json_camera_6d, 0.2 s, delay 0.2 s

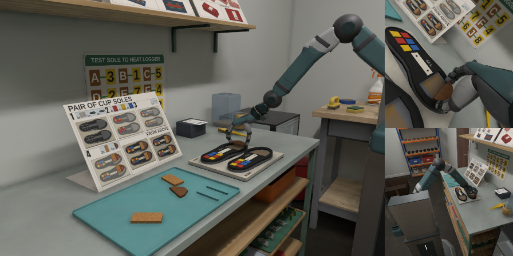R 202 59 1257, -9 95 30, -91 -20 38, 57, tips 15 11 124, 24 80 125, 6 86 125. Base. Camera 422, 0 -97 -25
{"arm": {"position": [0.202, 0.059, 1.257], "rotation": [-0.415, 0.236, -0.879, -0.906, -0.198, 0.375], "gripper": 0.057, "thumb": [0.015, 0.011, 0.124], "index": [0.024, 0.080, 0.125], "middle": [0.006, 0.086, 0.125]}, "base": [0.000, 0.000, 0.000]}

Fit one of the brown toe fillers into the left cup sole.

{"arm": {"position": [0.202, 0.060, 1.257], "rotation": [-0.415, 0.235, -0.879, -0.906, -0.199, 0.374], "gripper": 0.062, "thumb": [0.015, 0.007, 0.124], "index": [0.024, 0.084, 0.125], "middle": [0.006, 0.089, 0.125]}, "base": [0.000, 0.000, 0.000]}
